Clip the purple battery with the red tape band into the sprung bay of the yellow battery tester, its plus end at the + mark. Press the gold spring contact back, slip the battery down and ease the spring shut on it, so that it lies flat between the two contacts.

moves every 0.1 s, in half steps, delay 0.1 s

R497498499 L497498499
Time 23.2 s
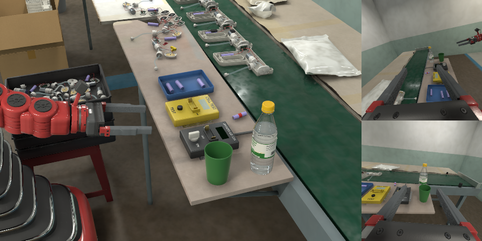C536 R480661476596519521522500402080e370634480 L501629631549518415413512453080e427591674

R502498503
R510494513
R524486528499498503500
R539480542
R556472562500498507500
R572464580498496508500
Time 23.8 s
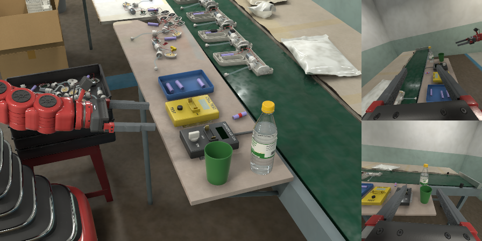C536 R483660479595520522522500402080e371633479 L501629631549518415413512453080e427591674

R572464580497496511500
R560470569496496509500
R547476555498496508500
R540480546497498507500
R535482542499498505500
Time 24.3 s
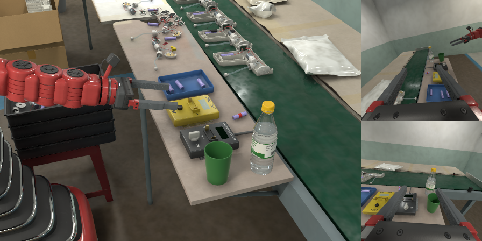C536 R495655493593527524525500403080e383624474 L501629631549518415413512453080e427591674

R534482540499498505500
R536480544498496508500
R540478546496496509500e550502514
R544478546497498511500e554518524
R546480545496500512500e556532534
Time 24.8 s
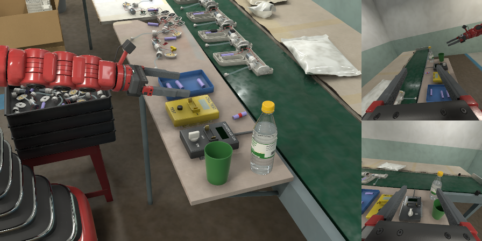C536 R503652502591531527528500404080e392620474 L501629631549519415413512453080e427591674

R556476546495500515491e571538544
R570468563492496519500e603526550
R584464585492492526482
R595460599488488531500
R596464605487486536483
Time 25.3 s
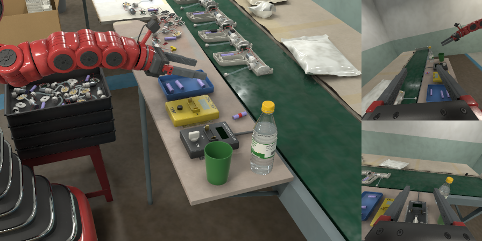C536 R515647514587541528531500405059e407626482 L501629631549519415413512452080e426592674

R597464610484486540500
R594466609482484544482
R588470608478482546500
R579478600477482547496
R565484589477482544500
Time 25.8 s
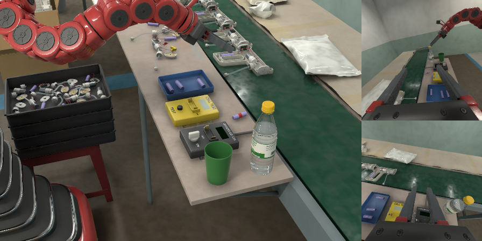C536 R535642534570564531541500409027e443615496 L501629631549519415413512452080e426592673

R548492572481484537500 L496496498
R528502551486488527500
R514506531490492518500
hold
hold
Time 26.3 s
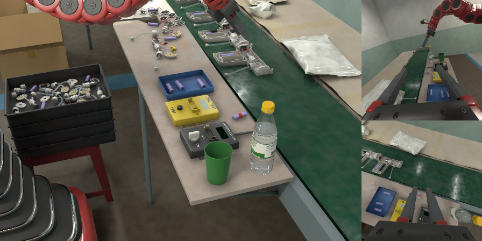C536 R545641547550582529550501413024e465600515 L501629631549519415413512452080e426591674

hold
R499498498
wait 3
L496496498
R496494498
hold
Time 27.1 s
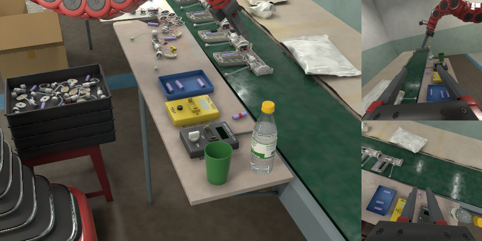C536 R545642548548583528550500414024e466599517 L501629631549519415413512453080e426592674

hold
hold
hold
R496500498 L497498499
R496506498e505512504 L496504498e506510499
R499516498e505524504 L496516498e506520499
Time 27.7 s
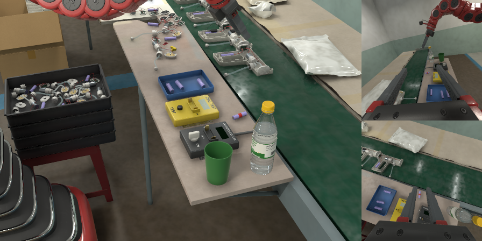C536 R545642548548583528550500414024e465599517 L501629631549518415413512453080e426591674

R499528498e505536504 L498528497e506532499
R499542498e505544504 L498542497e503548498
R499554498e502554503 L498552497e502562496
R497566499e500562504 L496564498e502578492
R497560499e500558504 L496560498e502574492
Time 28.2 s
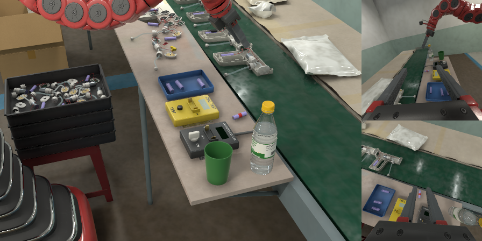C536 R545649548548583528550500414024e466606517 L501637631549518415413512452080e427597674

R498554497e500552504 L498554497e501566495
R499552498e502552503 L496552498e501564497
R497554499e502556503 L496554498e501566497
R497556499e502558503 L496556498e501568497
R499558498e502560503 L496558498e502568496
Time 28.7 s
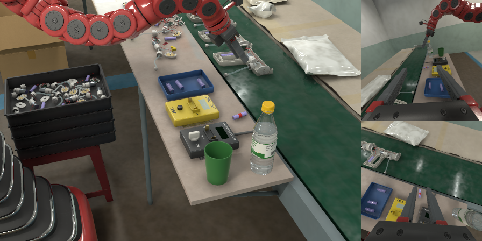C536 R545661548548583528550500414024e465617517 L501648631549519415413512453080e426610673

R499552498e503554505 L497552499e503560498
R499552498e503556505 L496552498e503560498
R497550499e502554503 L496550498e503558498
R497550499e502552503 L496550498e502560496
R499546498e502548503 L498546497e503554498
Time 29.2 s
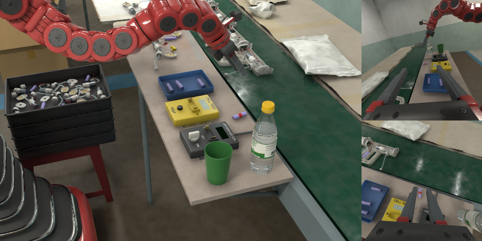C536 R545672548548583528550500414024e465629517 L501659631549518415413512453080e426621673

R499554498e502552503 L498550497e502562496
R499552498e503554505 L498550497e501560497
R497556499e502558503 L497556499e501564497
R497556499e502560503 L497556499e502564499
R497556499e503560505 L497556499e502564499
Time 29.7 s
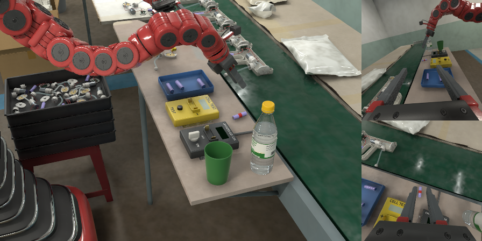C536 R545682548548583528550500414024e465639517 L501670631549519415413512453080e426632673

R500560500e503562505 L496558498e501566497
R500556500e503560505 L496556498e502564496
R499552498e503554505 L496552498e502560496
R499546498e502550503 L498546497e503554498
R497540499e504546502 L498538497e502544503
